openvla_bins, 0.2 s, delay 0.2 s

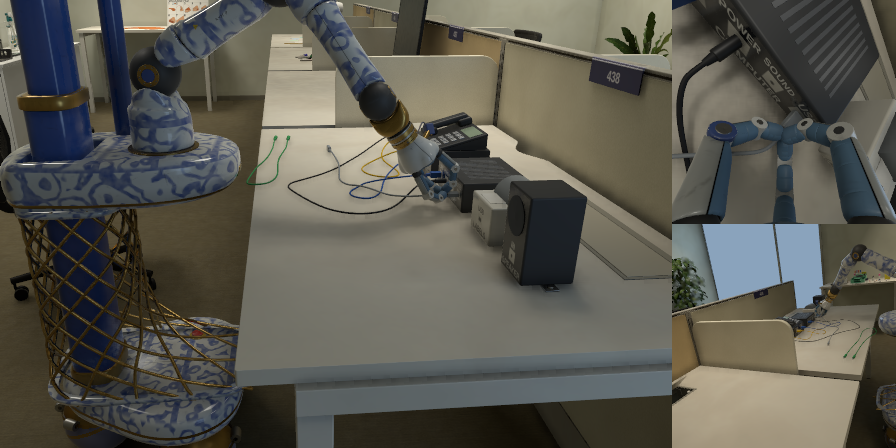R 234 -63 1261, 60 72 36, 39 13 -91, 0, tips 0 -9 133, 4 3 130, -8 6 134. Base. Camera 1195, 0 -93 -37

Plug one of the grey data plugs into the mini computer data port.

123 128 127 128 128 128 53 128 128 128 128 128 128 128 128 128 128 128 128
